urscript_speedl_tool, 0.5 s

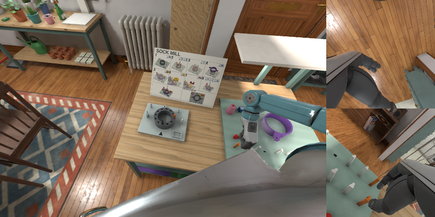R 369 623 257, 1 100 0, -14 0 -99, 16, tips 15 25 124, 15 68 126, 6 44 74. L -254 786 -476, 15 25 -96, 18 -96 -22, 96, tips 15 12 123, 21 -106 124, 4 -106 125. Base. Head -21 54. Camera 1504, 0 81 59, 100 0 0

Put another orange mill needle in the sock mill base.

speedl(in_tool([-0.001, -0.005, 0.054, 0.00, -0.01, 0.11]), a=5) # right
rq_move(213) # right
set_thumb([0.000, 0.000, 0.000]) # right
set_index([0.000, 0.000, 0.000]) # right
set_middle([0.000, 0.000, 0.000]) # right
speedl(in_tool([0.000, 0.000, 0.000, 0.00, 0.00, 0.00]), a=5) # left
rq_move(0) # left
set_thumb([0.000, 0.000, 0.000]) # left
set_index([0.000, 0.000, 0.000]) # left
set_middle([0.000, 0.000, 0.000]) # left
set_base([0.000, 0.000, 0.000])
set_head([0.00, 0.00])
